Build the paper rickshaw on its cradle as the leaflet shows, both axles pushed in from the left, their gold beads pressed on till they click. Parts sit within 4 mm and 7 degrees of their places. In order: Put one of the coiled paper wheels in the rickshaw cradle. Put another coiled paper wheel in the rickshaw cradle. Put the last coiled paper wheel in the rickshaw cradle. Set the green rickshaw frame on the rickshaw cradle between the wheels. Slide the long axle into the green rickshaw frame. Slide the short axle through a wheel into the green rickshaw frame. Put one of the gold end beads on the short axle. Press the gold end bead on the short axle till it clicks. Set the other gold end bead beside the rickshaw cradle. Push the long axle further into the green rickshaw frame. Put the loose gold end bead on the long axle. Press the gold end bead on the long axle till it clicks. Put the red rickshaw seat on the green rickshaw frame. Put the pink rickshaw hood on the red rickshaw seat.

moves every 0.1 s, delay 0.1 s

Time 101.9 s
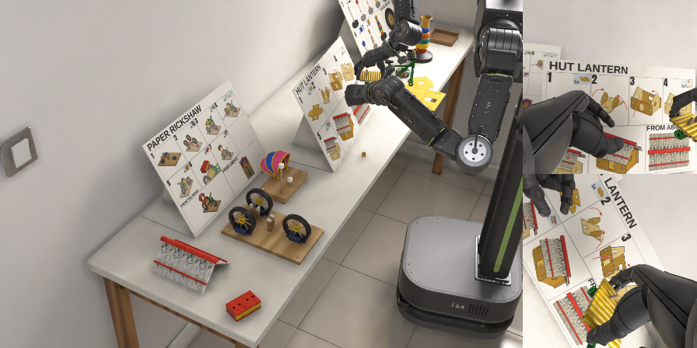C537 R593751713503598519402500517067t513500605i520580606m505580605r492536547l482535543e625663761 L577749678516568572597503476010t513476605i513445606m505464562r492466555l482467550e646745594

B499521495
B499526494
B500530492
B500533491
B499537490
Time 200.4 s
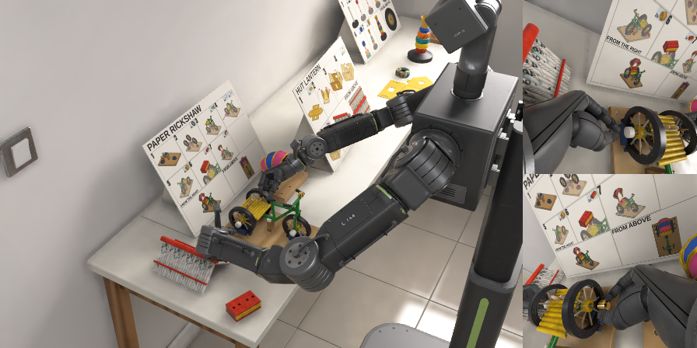C537 R506787603468540414419534547004t512527604i513552605m505537556r492535550l482534545e610742648 L483788564564540566575447460000t509463603i517458605m505463557r492465551l482467546e529735481

R500501499 L503499503
R499503496 L505498508
R498503494 L507497510
R498502494 L506498509
R498501495 L505499506
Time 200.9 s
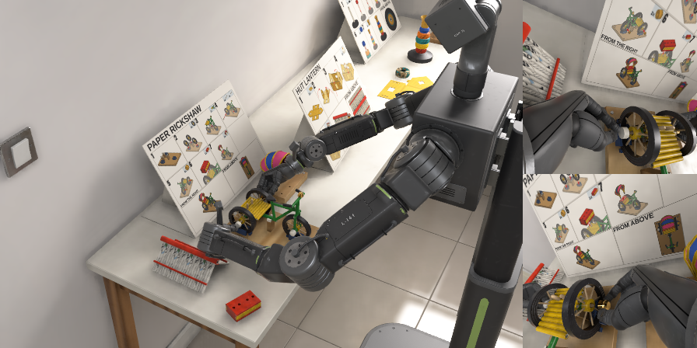C537 R505788602468540414419534547004t512528604i513552605m506537557r492535550l483534545e609743647 L484787567564540566575447460000t509463603i517458605m505463557r492465551l482467546e529735481

R499500496 L503499505
R499500495t500505499i501495499 L502499503
R499500495i501494499 L502499502t502496500i500503499
R498499494t501506499i501493498m500500499r500500499 Lt502497499i500502499
R498499494t501505499i501494498
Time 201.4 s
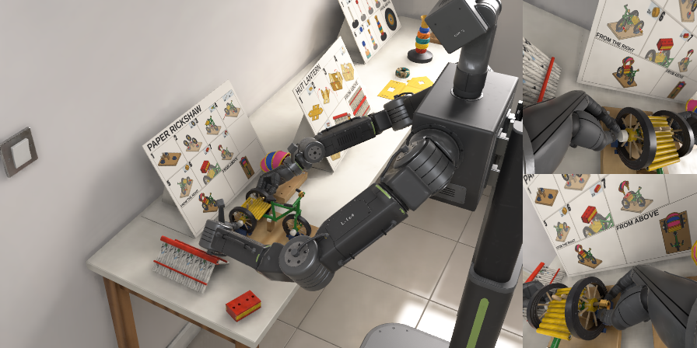C537 R504788600468541414419534547004t512528604i513552605m506537557r492535550l483534545e608743645 L485787568564540566575447460000t509463603i517458605m505463557r492465551l482467546e529735482

Lt502498499
R500499497t501505499i500497499
Rm500500501r500500501
Rl500500501
hold
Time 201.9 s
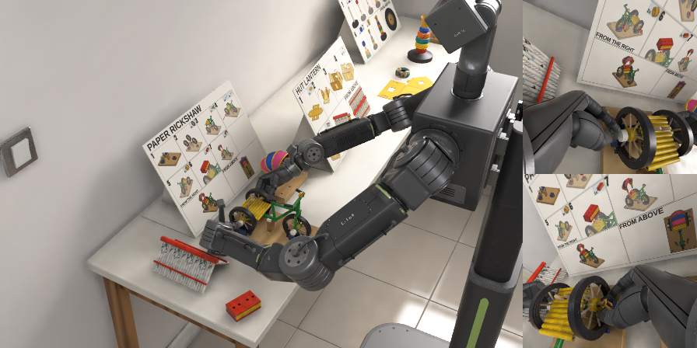C537 R503788599468540414419534547004t512528605i513552605m506537556r492535550l482534545e607744644 L485787568564540566575447460000t509463603i517458605m505463557r492465551l482467546e529735482

hold
Rt501502500i500498500
R501500500t500499500i500499500l500500499
Ri500501500
Rt500498500i500502500
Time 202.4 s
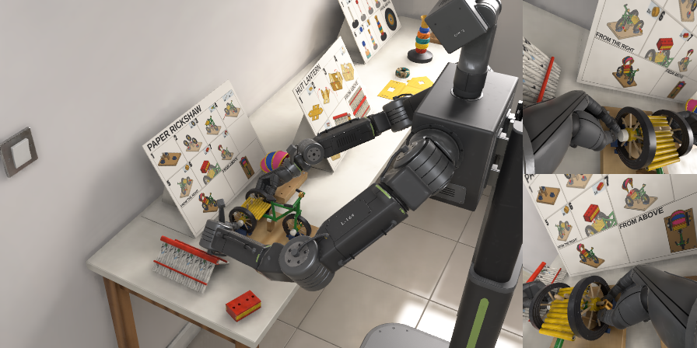C537 R503788599468540414419534547005t512527605i513552605m506537557r492535551l482534546e607744644 L485787568564540566575447460000t509463603i517458605m505463557r492465551l482467546e529735482

Rt500498500i500503500
Rt500497500i500503500
Rt501495500i500503500m500500502r500500501l500500501
R502499500r500499502l500499503
R504498504500500501500i500502500m500501503r500499504
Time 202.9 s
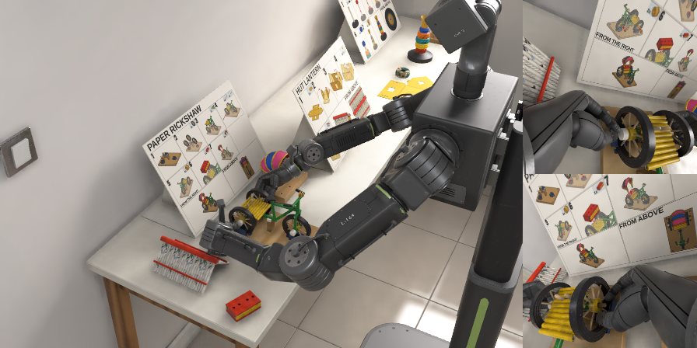C537 R503789599468540414419534547011t512522605i513556605m506537558r492535551l482533546e607744644 L485787568564540566575447460000t509463603i517458605m505463557r492465551l482467546e529735482

R507497509501501502500m500500502r500499503l500500503
R509495512505501505500l500500502
R509495512508502507500m500500502r500500501l500500502
R506496507507501506500l500500502
R503498503
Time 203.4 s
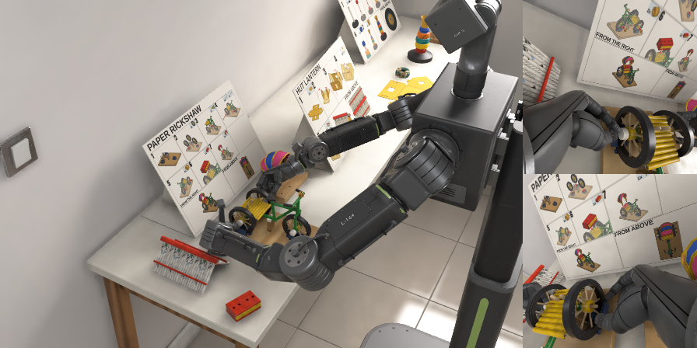C537 R506787604463544418417525550014t512521605i513558605m506537561r492533555l482533550e612745646 L485787568564540566575447460000t509463603i517458605m505463557r492465551l482467546e529735482

Rm500500501
hold
hold
hold
hold
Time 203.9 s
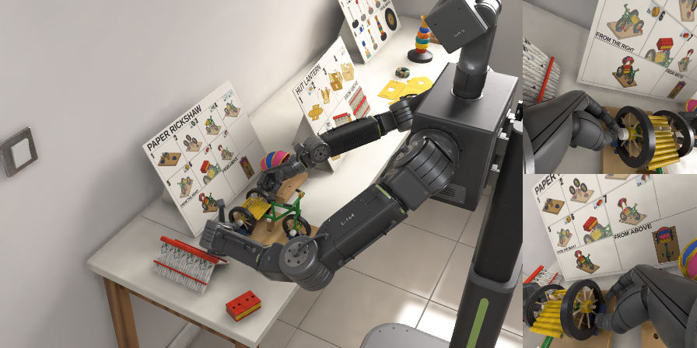C537 R506787604463545418417524551014t512521605i513558605m506537562r492534555l482533551e612745646 L485787568564540566575447460000t509463603i517458605m505463557r492465551l482467546e529735482

R502498500
hold
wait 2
Rt500504500i500498500
Rt500506500i500496500
Ri500496500
